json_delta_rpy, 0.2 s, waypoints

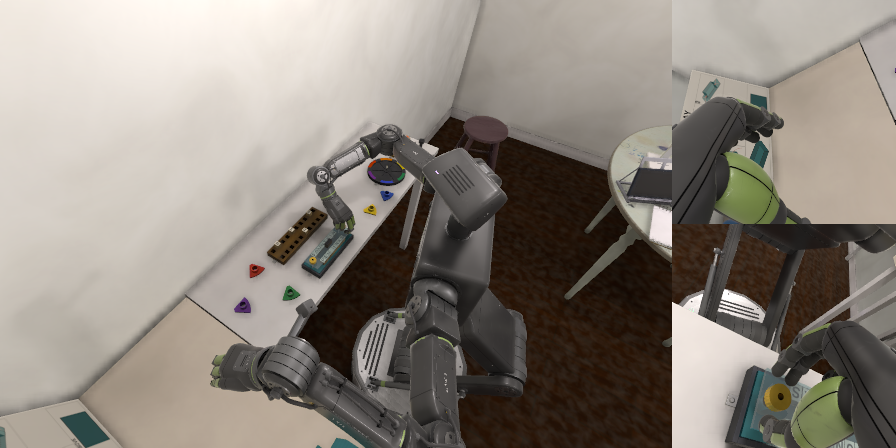R 384 -159 68, 1 -1 -100, -91 42 -1, 36, tips 15 21 124, 24 72 125, 6 72 125, -10 40 65, -22 39 59. L 350 491 380, 0 0 -100, -100 0 0, 96, tips 15 12 123, 21 -106 124, 4 -106 125, -13 -107 122, -28 -104 102. Base. Camera 131 643 1087, 21 -60 -77, -94 -33 0

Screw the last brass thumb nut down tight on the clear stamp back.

{"right": {"position": {"x": -0.3, "y": 0.2, "z": 0.3}, "rotation": {"roll": -0.6, "pitch": 0.3, "yaw": 29.3}, "thumb": {"thumb_x": 0.1, "thumb_y": -0.2, "thumb_z": 0.0}, "index": {"index_x": 0.0, "index_y": 0.9, "index_z": 0.0}, "middle": {"middle_x": 0.0, "middle_y": 0.4, "middle_z": 0.0}, "ring": {"ring_x": 0.0, "ring_y": 0.0, "ring_z": 0.4}, "little": {"little_x": 0.4, "little_y": 0.0, "little_z": 0.1}}, "left": {"position": {"x": -0.2, "y": 0.0, "z": 0.0}, "rotation": {"roll": 0.0, "pitch": -0.1, "yaw": 0.0}}, "base": {"forward": -0.1, "left": 0.0, "turn_left": 0.0}}
